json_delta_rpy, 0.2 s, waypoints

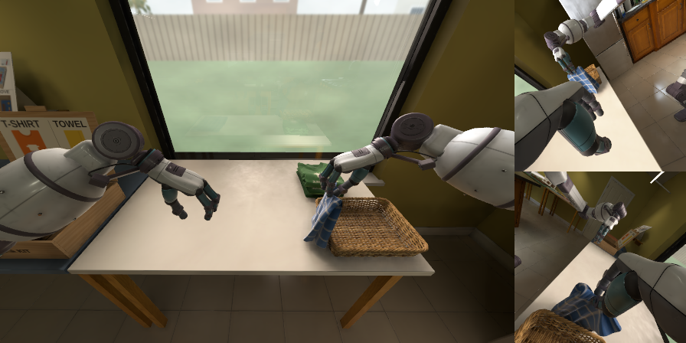R 649 -246 214, 1 22 -98, 2 98 22, 0, tips 24 48 152, 30 69 155, 6 68 154. L 567 177 205, 0 -5 -100, -1 100 -5, 51, tips 21 -22 154, 30 -94 155, 6 -93 155. Base. Head 0 35. Camera 232 0 584, 82 0 -57, 0 -100 0

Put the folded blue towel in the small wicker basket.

{"right": {"position": {"x": 0.0, "y": -40.0, "z": -20.0}, "rotation": {"roll": -2.1, "pitch": 0.1, "yaw": 0.1}, "thumb": {"thumb_x": 0.0, "thumb_y": 21.9, "thumb_z": -8.9}, "index": {"index_x": -0.5, "index_y": -16.3, "index_z": -6.6}, "middle": {"middle_x": 0.6, "middle_y": -7.2, "middle_z": -3.4}}, "left": {"position": {"x": 0.2, "y": -0.5, "z": 0.0}, "thumb": {"thumb_x": -0.1, "thumb_y": -0.3, "thumb_z": 0.0}, "index": {"index_x": 0.0, "index_y": -0.2, "index_z": -0.4}, "middle": {"middle_x": 0.0, "middle_y": -0.1, "middle_z": 0.0}}, "base": {"forward": 0.0, "left": 0.5, "turn_left": 0.0}, "head": {"pan": -0.5, "tilt": 0.0}}
